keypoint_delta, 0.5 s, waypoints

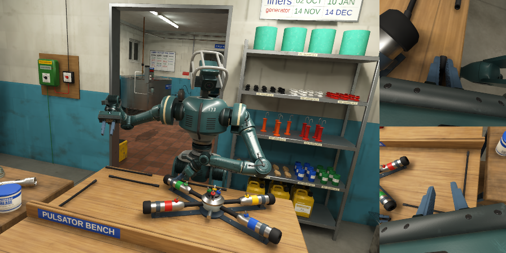R -397 355 1176, 7 71 -70, -100 0 -10, 32. L -23 615 1238, -67 72 16, 22 -1 98, 13. Base. Camera 633, 2 24 97, 100 -8 0

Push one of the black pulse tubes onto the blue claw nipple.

R500500500 L545324424565549456568544483 B500500500
